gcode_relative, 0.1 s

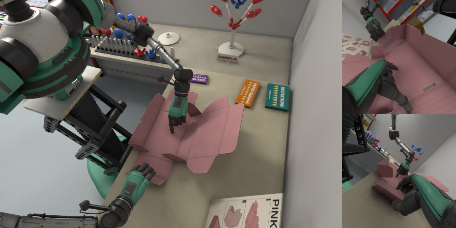R 406 -204 65, 0 44 -90, -3 90 44, 37, tips 15 24 123, 21 75 125, 4 78 125, -12 77 122, -28 80 109. L 418 101 12, 2 -2 -100, -2 100 -2, 75, tips 14 17 120, 15 -102 125, 6 -44 74, -10 -40 66, -22 -39 59. Base. Camera 670 -374 773, -30 53 -79, 92 37 -11

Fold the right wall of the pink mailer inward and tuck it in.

T1 G91 G1 X-0.1 Y1.9 Z-2.8 A0.0 B0.0 C0.0 S21.0
T1 M100 (thumb) 1.3 14.3 -4.8
T1 M100 (index) -1.0 -8.2 -2.4
T1 M100 (middle) 0.0 -5.5 -1.5
T2 G91 G1 X0.0 Y0.0 Z0.0 A0.0 B0.0 C0.0 S59.9
